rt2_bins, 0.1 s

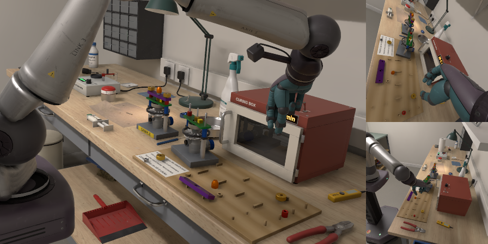R 568 -182 197, 0 1 -100, 59 81 1, 22, tips 15 28 124, 23 66 125, 7 66 125, -10 40 66, -22 39 60. Base. Camera -97 -702 456, 58 75 -31, 80 -59 7

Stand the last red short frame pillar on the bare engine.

0 127 113 115 128 130 132 196 128 128 128 128 128 128 128 128 128 128 128 128 128 128 128 128 128 128
